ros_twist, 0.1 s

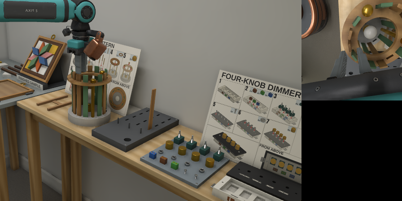R 594 -223 233, 0 0 -100, 100 7 0, 24. Camera -409 -1043 619, 83 42 -36, 47 -88 7

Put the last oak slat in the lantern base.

twist: {linear: {x: 0.046, y: -0.158, z: 0.020}, angular: {x: 0.00, y: 0.00, z: 0.74}}
gripper: {position: 0.029}
